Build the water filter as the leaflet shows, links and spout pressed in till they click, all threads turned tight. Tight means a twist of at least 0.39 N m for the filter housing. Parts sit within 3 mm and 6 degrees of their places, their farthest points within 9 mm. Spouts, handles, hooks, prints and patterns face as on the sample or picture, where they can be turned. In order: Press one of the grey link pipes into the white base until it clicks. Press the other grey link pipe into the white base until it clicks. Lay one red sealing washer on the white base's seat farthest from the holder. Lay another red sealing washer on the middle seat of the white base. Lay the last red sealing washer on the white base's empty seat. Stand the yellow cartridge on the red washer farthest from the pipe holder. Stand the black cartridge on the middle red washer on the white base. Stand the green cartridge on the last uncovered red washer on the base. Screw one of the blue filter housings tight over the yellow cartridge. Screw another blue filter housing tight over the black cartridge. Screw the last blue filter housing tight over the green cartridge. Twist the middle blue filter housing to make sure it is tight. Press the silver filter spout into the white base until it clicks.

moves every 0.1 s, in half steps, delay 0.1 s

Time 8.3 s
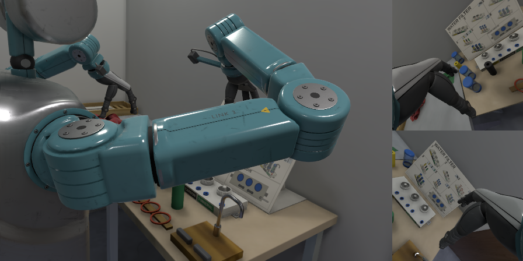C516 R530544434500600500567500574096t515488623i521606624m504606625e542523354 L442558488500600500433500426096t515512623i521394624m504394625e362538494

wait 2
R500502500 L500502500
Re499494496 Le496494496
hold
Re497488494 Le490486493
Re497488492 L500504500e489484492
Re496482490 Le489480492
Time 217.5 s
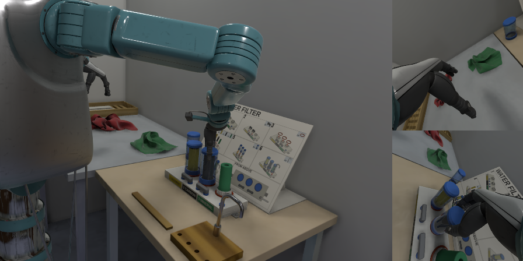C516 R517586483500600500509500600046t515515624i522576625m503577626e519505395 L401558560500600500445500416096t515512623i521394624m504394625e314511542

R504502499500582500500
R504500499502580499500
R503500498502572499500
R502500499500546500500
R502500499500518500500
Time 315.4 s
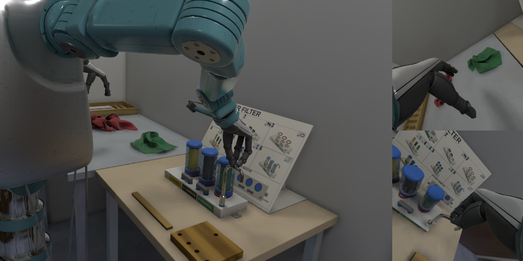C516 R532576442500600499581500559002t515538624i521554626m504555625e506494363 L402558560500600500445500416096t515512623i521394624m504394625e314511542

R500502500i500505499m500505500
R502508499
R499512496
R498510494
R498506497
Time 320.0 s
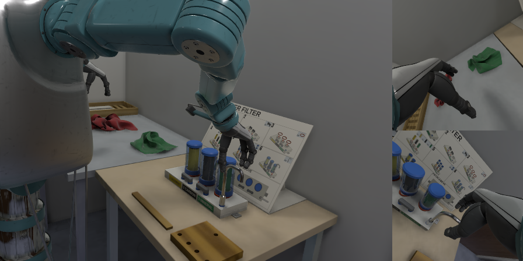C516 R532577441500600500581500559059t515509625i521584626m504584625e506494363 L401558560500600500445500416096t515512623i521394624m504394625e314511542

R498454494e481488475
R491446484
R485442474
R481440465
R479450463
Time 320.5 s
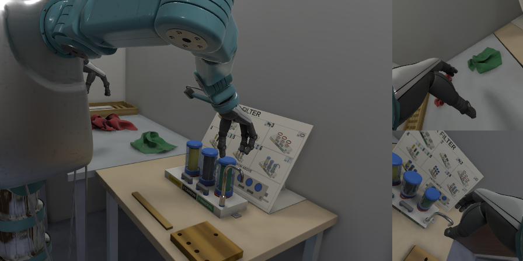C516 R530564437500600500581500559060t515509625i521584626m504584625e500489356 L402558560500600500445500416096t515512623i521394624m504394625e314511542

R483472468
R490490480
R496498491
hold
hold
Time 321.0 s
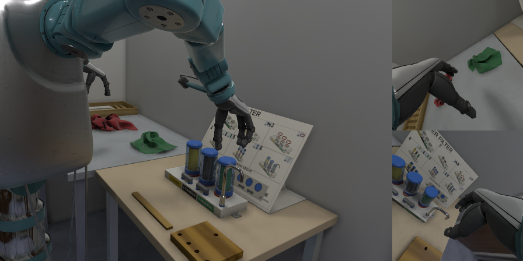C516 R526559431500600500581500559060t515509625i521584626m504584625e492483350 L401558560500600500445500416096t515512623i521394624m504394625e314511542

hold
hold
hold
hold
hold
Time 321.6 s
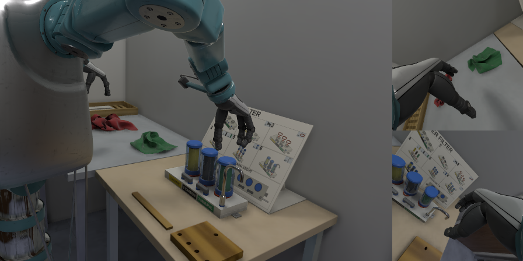C516 R527559431500600500581500559060t515509625i521584626m504584625e492483350 L401558560500600500445500416096t515512623i521394624m504394625e314511542

done
